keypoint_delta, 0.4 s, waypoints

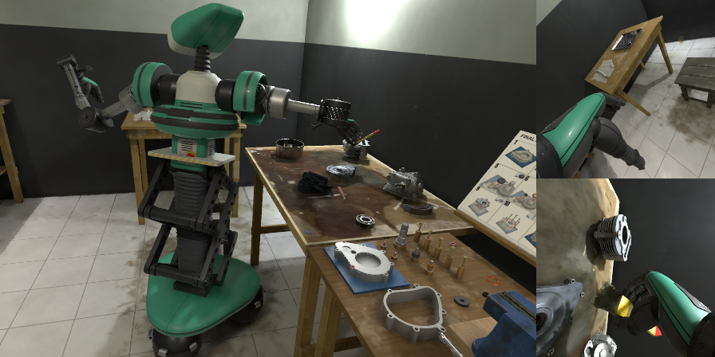R 436 439 1523, 61 68 -41, 56 -1 83, 37, tips 15 20 125, 21 71 125, 4 72 125, -12 65 122, -28 67 109. L -847 353 1665, 0 100 0, -27 0 -96, 96, tips 15 12 123, 21 -106 124, 4 -106 125, -13 -107 122, -28 -104 102. Base. Camera 581, 2 39 92, 100 -6 0

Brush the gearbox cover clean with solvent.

R393494554519499522496500501t503539486i500477492m500486495r500497499l500500500 L500500500 B500500500
